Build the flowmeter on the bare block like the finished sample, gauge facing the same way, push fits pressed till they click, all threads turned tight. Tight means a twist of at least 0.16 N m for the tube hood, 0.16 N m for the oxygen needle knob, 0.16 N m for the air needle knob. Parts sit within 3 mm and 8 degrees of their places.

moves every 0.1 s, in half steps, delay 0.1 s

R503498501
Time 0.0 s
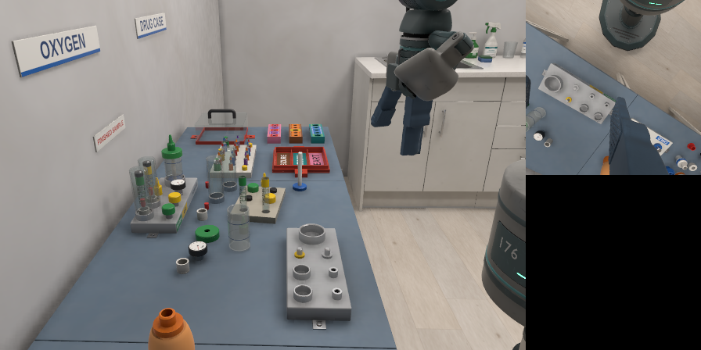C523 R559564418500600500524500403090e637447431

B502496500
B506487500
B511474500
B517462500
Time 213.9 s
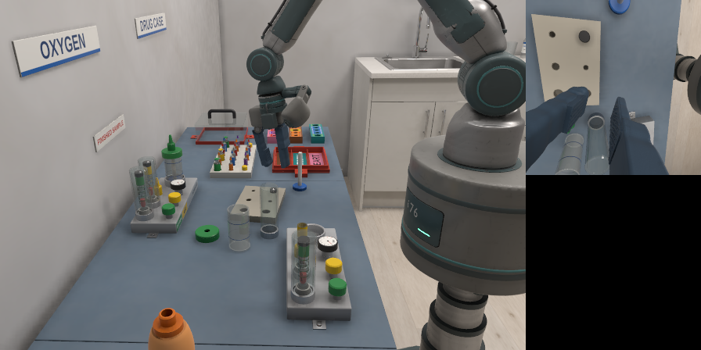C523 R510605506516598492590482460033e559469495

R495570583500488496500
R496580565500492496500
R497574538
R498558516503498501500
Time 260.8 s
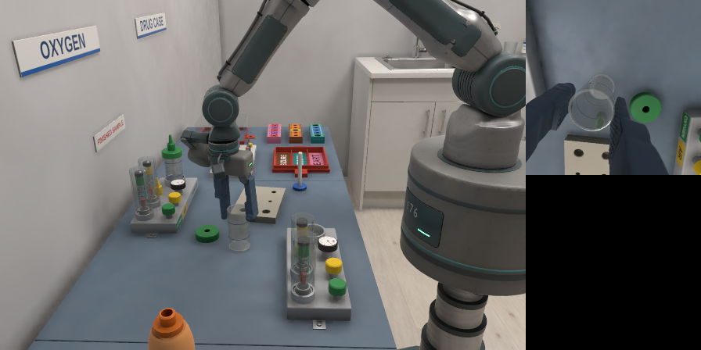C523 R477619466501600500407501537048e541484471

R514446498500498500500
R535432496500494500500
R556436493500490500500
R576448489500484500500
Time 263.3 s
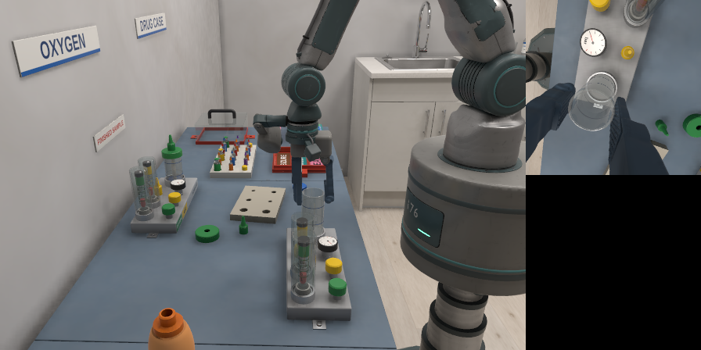C523 R519608460501600500400501509048e566462468

R503510501
R503510501
R502508499
R502506499
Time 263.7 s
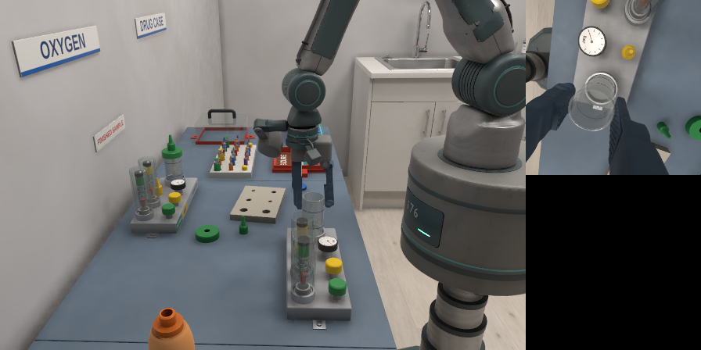C523 R519611460501600500400501509048e564463468

hold
hold
hold
R503498501500500500511
hold
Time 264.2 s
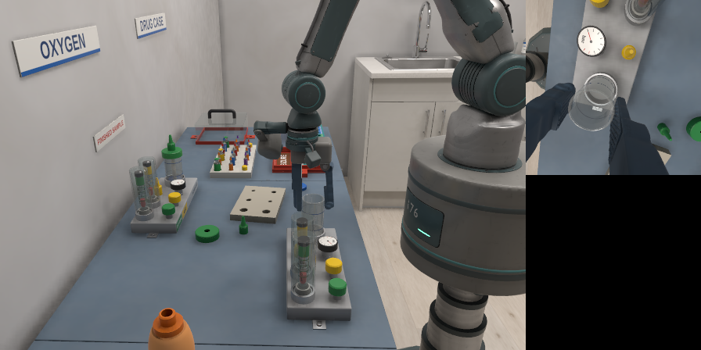C523 R519612460501600500400501509048e563464468

hold
hold
R500498500
R498496501
R498496501
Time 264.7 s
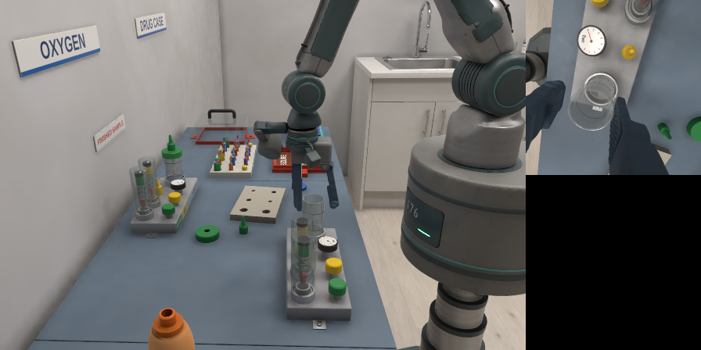C523 R519612460501600500400501509059e563464468

R500496500
hold
hold
R502470499
R502444504
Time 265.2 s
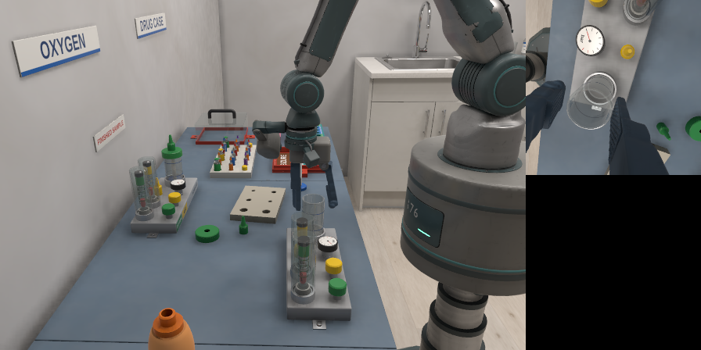C523 R518612460501600500400501509059e563464468

R503440521501498502500
R504458544501496502494
R503476573500494500500
R504486599500492500487
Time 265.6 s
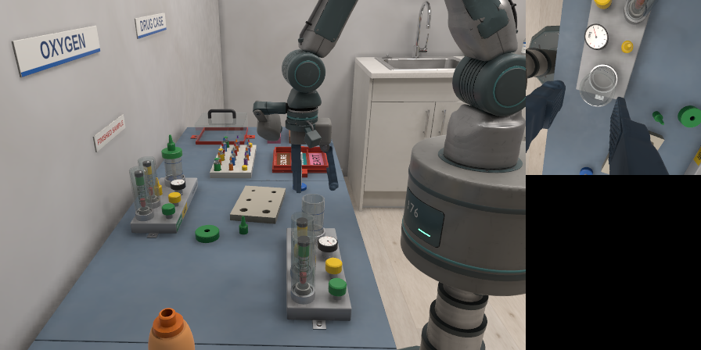C523 R518602465500600500400500508058e572458471

R506492613500490500500
R507496617500488500492
R507500615502488499500
R507502615503490501492
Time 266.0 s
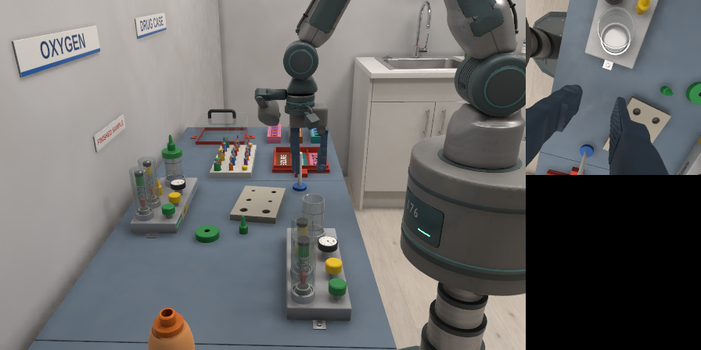C523 R519600487500600499400500501036e573457482

R507502615503490501500
R507502617503488501500
R507502615503488501500
R506506613502488499500
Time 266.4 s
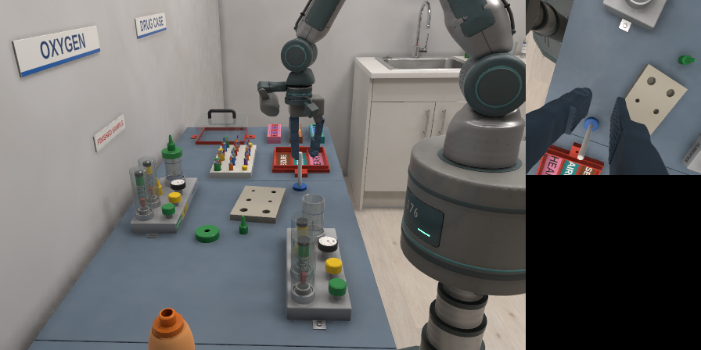C523 R520601511500600499400500493028e573459494

R505510611502490499500
R506514604503490501497
R505516581503492501500
R504518553
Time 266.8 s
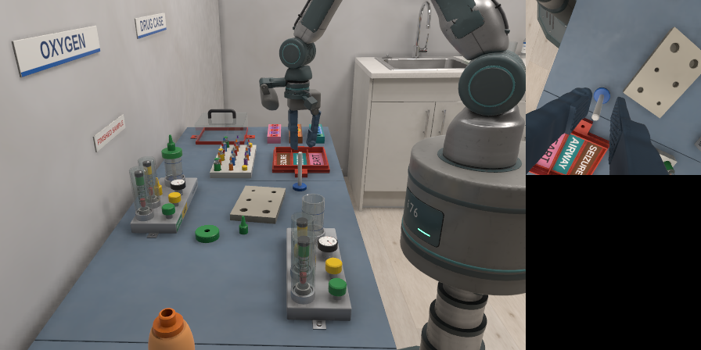C523 R521603534500600499401500485026e572463506

R502512525503498501500
R501504508503498501500
R502498499
hold
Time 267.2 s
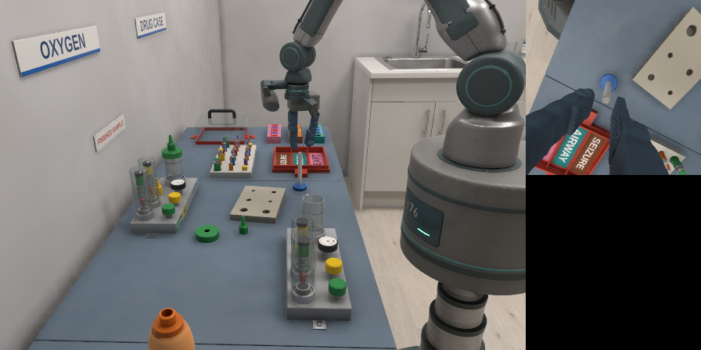C523 R521606542499600500402499483025e570465510

hold
hold
R504516498500500500497
R505534498499500498495
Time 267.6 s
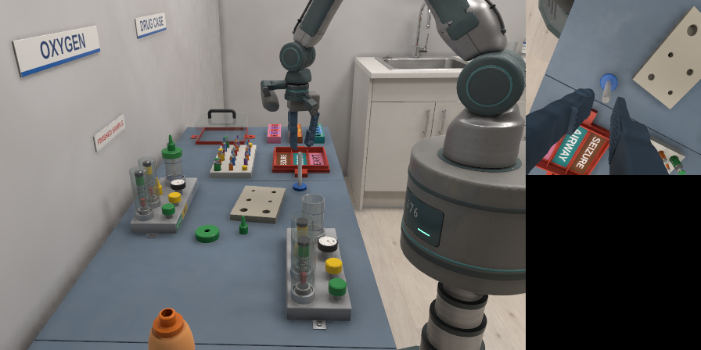C523 R521606542499600500402499482025e570465510

R505540498
R504532500502500499496
R508516499
R508504499
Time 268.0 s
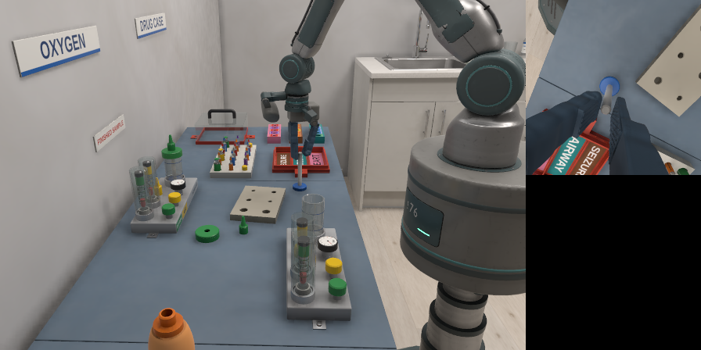C523 R522614542501600500402501482016e566469513

hold
hold
R502498499500500500493
hold
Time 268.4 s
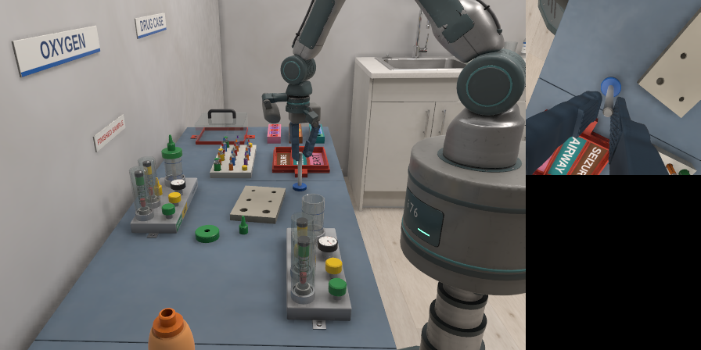C523 R523614542501600500402501482012e565470513

hold
hold
R503466497
R502434490
R502410475501498502500
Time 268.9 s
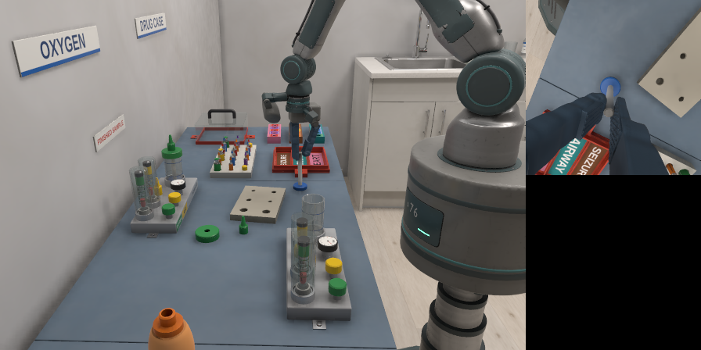C523 R523612542501600500402501482011e567469513

R504406459500496500500
R502412440500494500500
R500422426500492500500
R501436412498490501500
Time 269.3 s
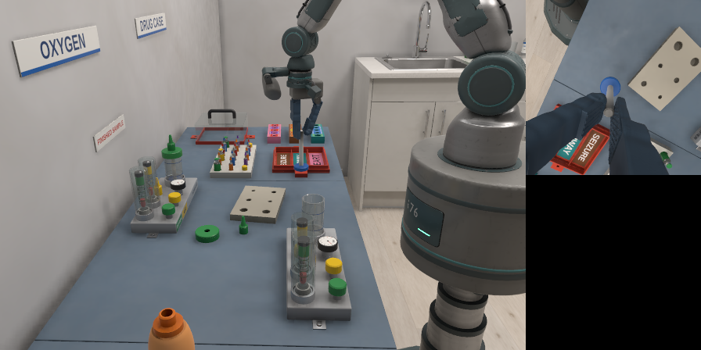C523 R523594534500600501402500480011e578458502

R502446405497490499500
R504458400497490499500
R503466396500490500500
R501472393500490500500
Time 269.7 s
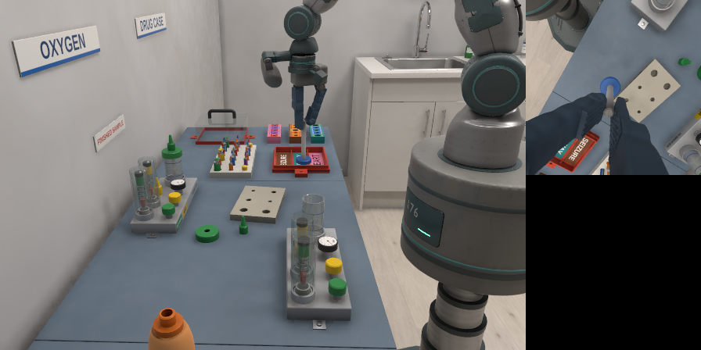C523 R523582515500600501404500473011e587452490

R500476391498488501500
R502482390497488499500
R503488392497490499500
R500490391498490501500
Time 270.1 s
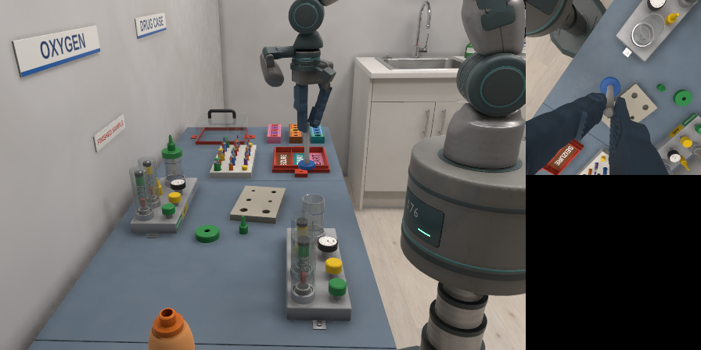C523 R523578493500600501406501465011e593449482

R500492391498490501500
R502496394497490499500
R502500405497490499500
R501508428497492499500
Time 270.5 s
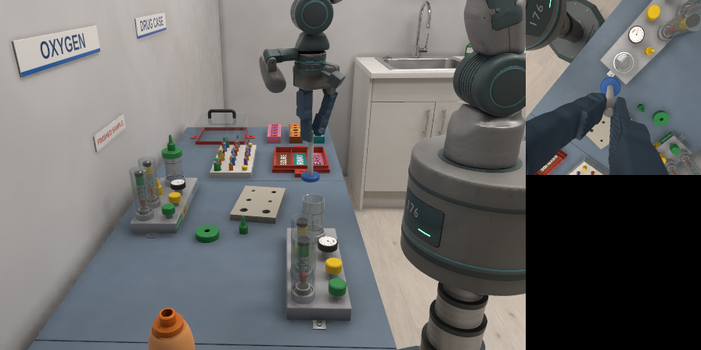C523 R523576470500600501409501459011e594449475

R501512454
R501510478496498502500
hold
hold
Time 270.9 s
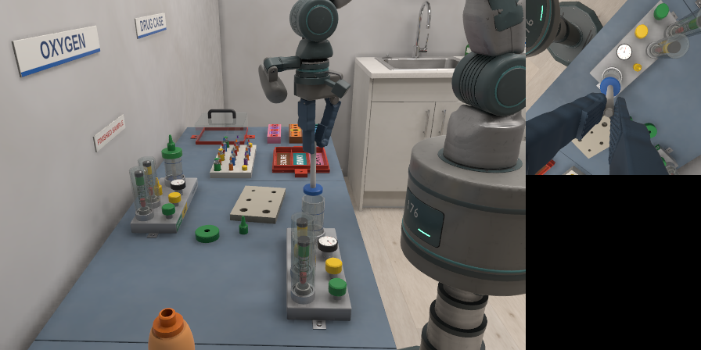C523 R523578459500600501411501455011e592450472

hold
hold
hold
R502500499
R502506499
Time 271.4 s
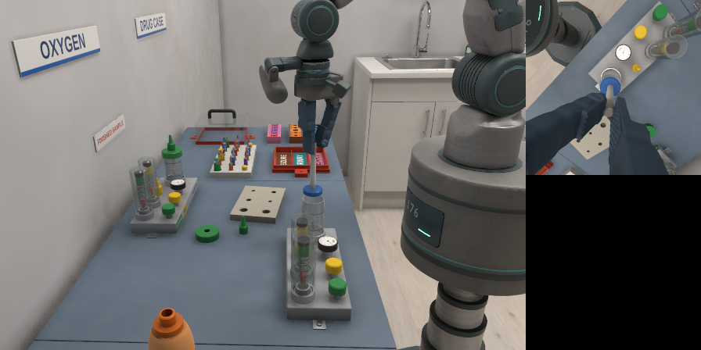C523 R523578459500600500411500455011e592450472

R504510500
R504510500
R503508501
R503510501
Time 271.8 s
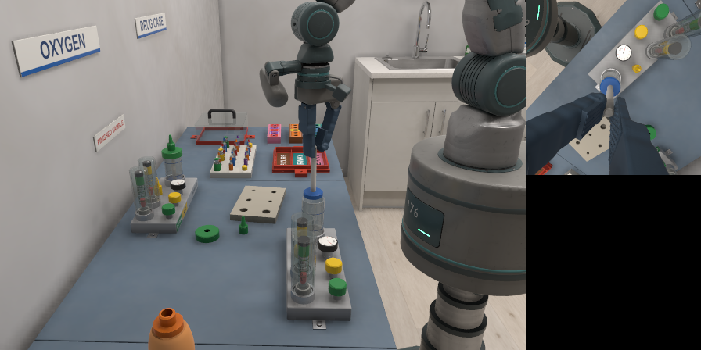C523 R523580459500600500411500455011e591450472

R503510501
R503510501
R502508499
R502510499
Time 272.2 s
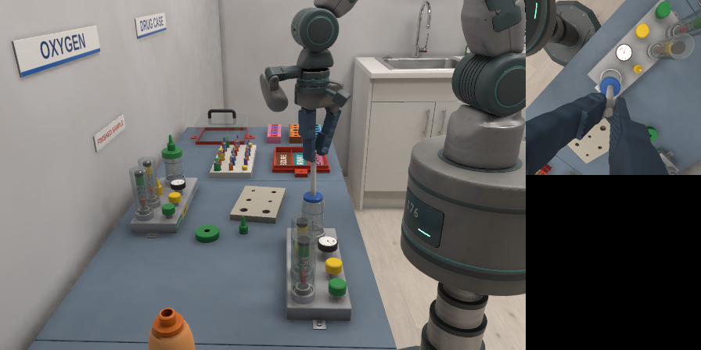C523 R523583459500600500411500455011e589451472

R502510499
hold
hold
hold
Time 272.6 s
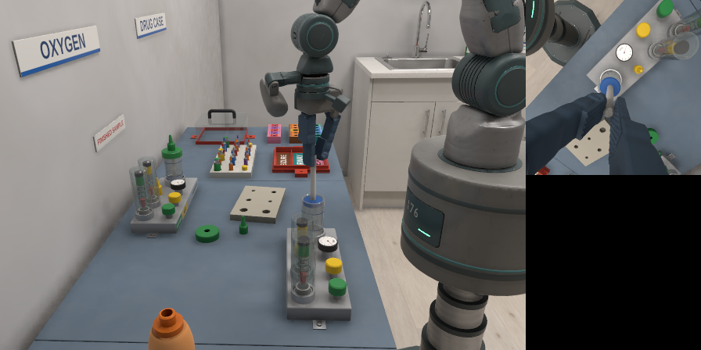C523 R523585459500600500411500455011e587451471

R503520501
R503544501
R500558500
R500556500
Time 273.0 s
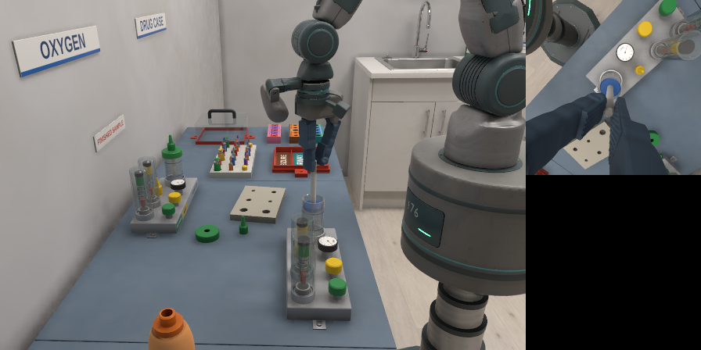C523 R523590459500600500411500455011e583453470

R504554500
R504548500
R503538501
R501526502
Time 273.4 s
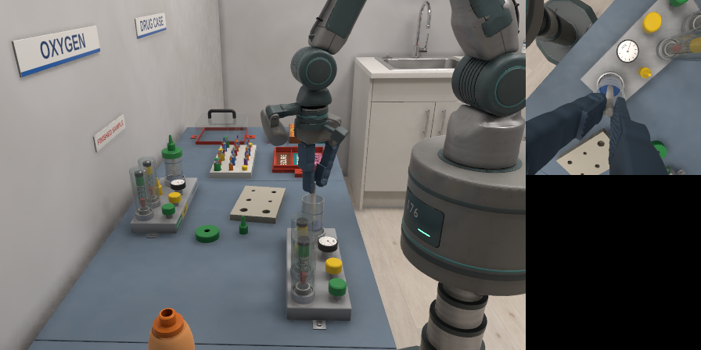C523 R523602459500600500411500455011e574457469

R503512501
hold
hold
hold
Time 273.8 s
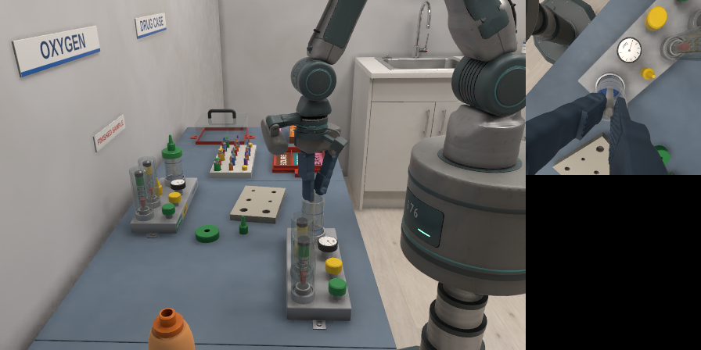C523 R523606459500600500411500455011e571459468

R500498500500500500510
hold
hold
hold
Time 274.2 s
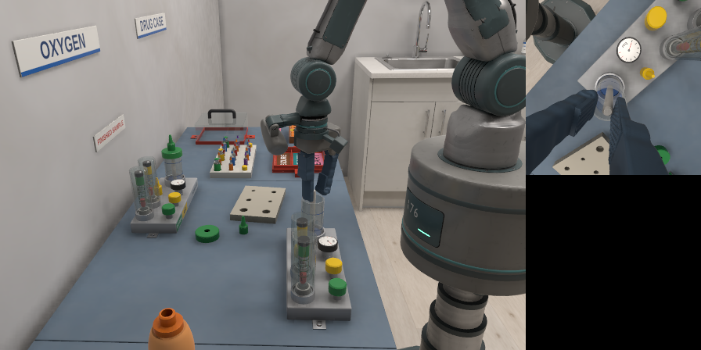C523 R523606459500600500411500455021e571459468

hold
R500496500
R499494498
R499496498
hold
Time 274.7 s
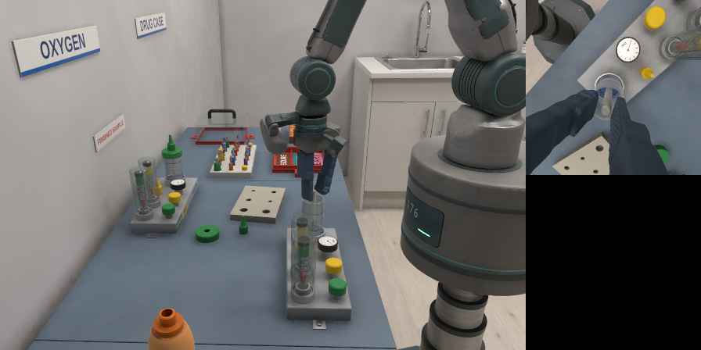C523 R522605459500600500411500455021e571459468

hold
hold
R495474502500498500500
R484454503500498500504
R461456506500494500500
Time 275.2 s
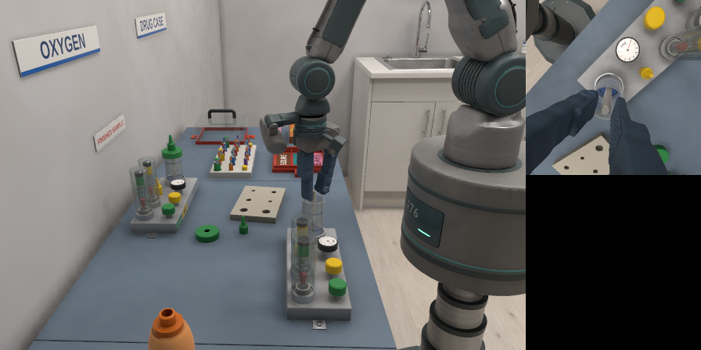C523 R522604459500600500411500455021e572459468

R440474509500490500518
R414492514500488500500
R400500515500486500517
R396506517500484500500
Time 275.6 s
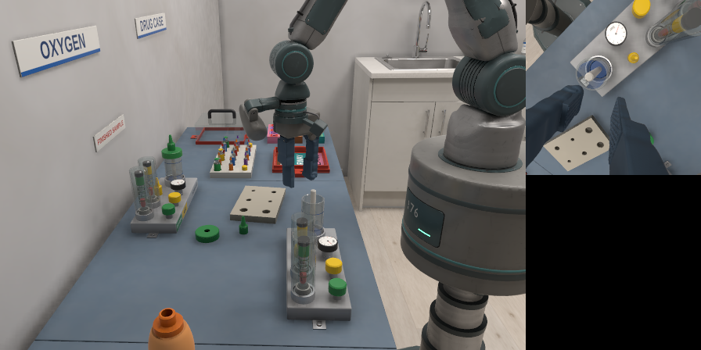C523 R510597461500600500414500449039e569460470

R396510517501484502515
R398516516501486502500
R398522516501486502504
R400532515501486502500
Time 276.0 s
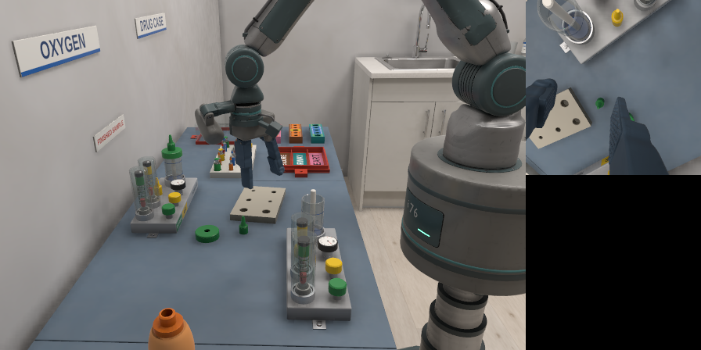C523 R487600464501600500420501440068e555470471

R403542514499486503500
R413556512499486503500
R424568511501488502500
R441582510502492504500
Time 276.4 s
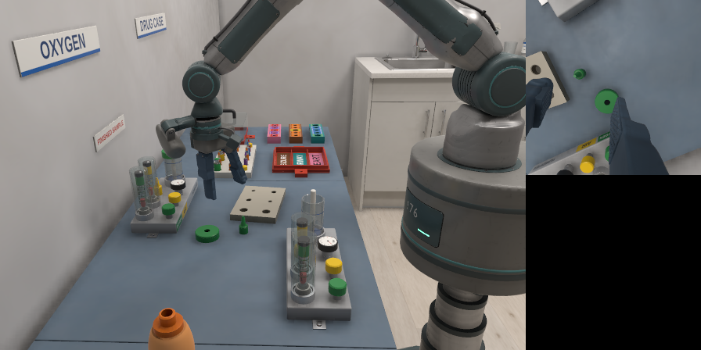C523 R467609467501600500427501432071e541485472

R459586507500494504500
R479576503
R493556499
R499530498501500502500
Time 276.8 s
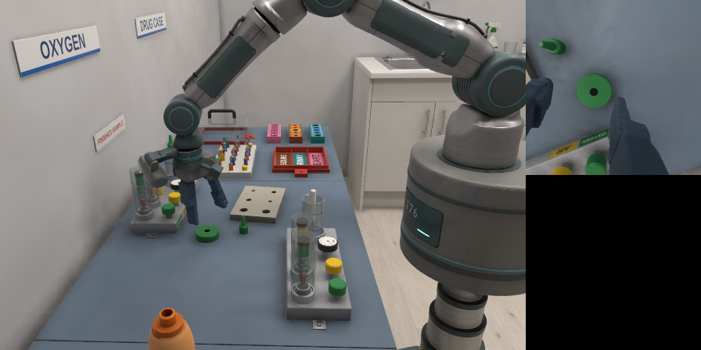C523 R457626469501600500430501428071e530501473

hold
hold
hold
R504514500500500500497
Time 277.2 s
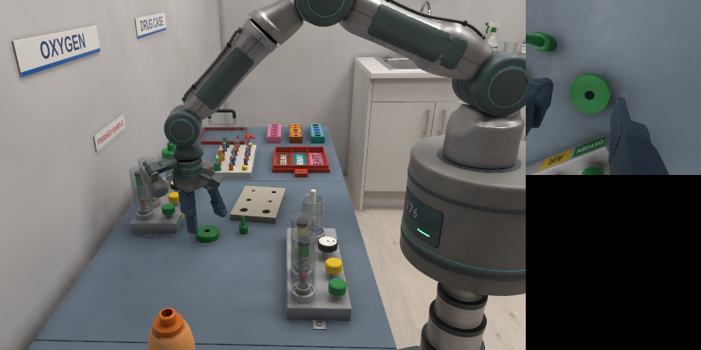C523 R457630469500600500430500428071e529504473

R506530499498500501495
R507534501
R506526504500500500495
R506514504
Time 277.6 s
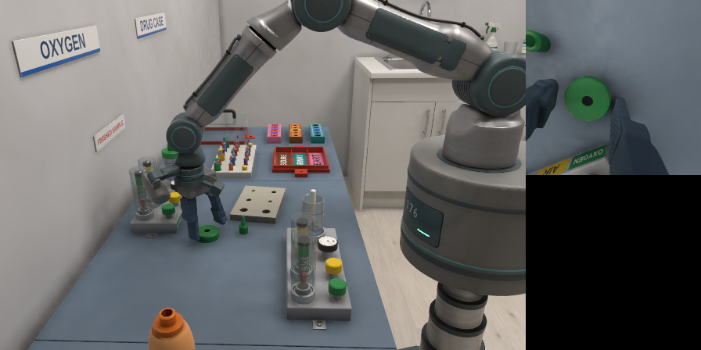C523 R457636469500600500430500428066e528506473

R505502502
hold
hold
hold
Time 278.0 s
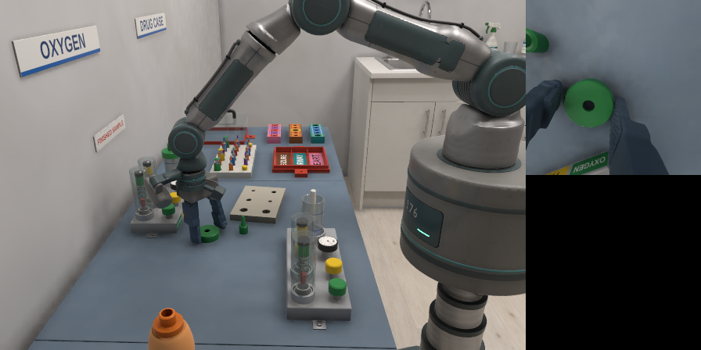C523 R458638470500600500430500428062e527507473

R502498499501500502486
hold
hold
hold
hold
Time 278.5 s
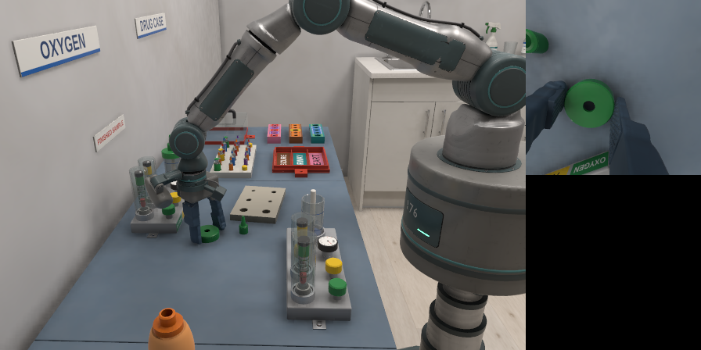C523 R458638470500600500430500428057e527507473

hold
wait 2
R504468500
R506436499
R514408496500502500500
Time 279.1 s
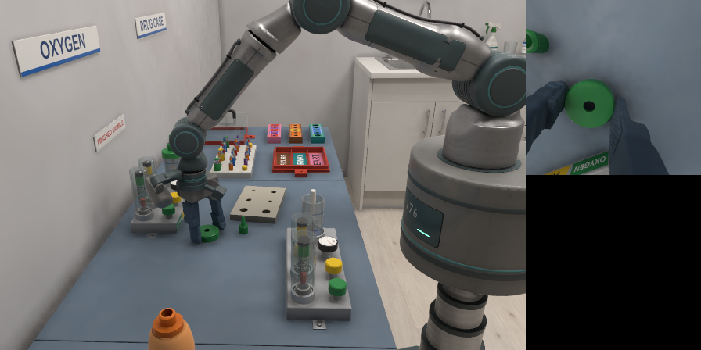C523 R458636470500600500430500428057e528506473

R527402492
R539402489499504498500
R553408488499504498500
R567418484499506498500
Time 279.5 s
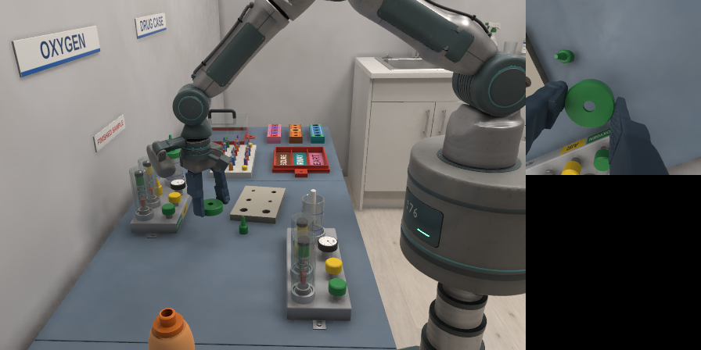C523 R462617469499600500429499430057e536491473

R579428481502506499500
R589442479501508497500
R595454478499508498500
R599464476499510498500
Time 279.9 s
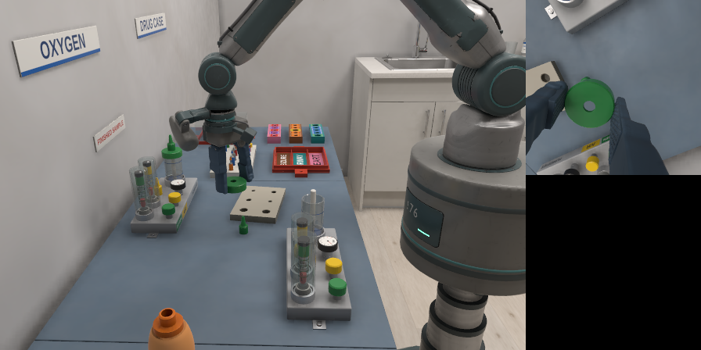C523 R478602465499600500426499433057e550474471

R603472477499510498500
R605480476501508497500
R603486477501508497500
R597490477499508498500
